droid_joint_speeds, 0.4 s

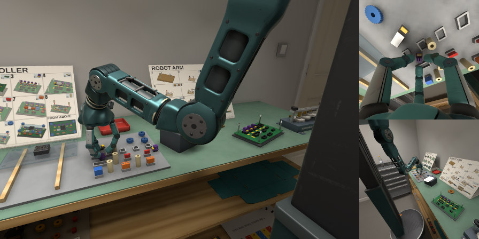R joints -38 12 99 -8 -72 -168, 427 257 45, 0 0 -100, -90 -44 0, 24, tips 0 -20 152, 18 10 152, -18 10 152. Torso joints 756. Base. Camera -167 290 365, 83 -43 -36, -45 -89 3

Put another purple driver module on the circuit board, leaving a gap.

[0.00, -0.02, -0.08, -0.01, 0.09, 0.02, 0.83, 0.000, 0.000, 0.000, 0.000, 0.000, 0.000, 0.000, 0.000, 0.000, 0.000, 0.000, 0.000, 0.000]
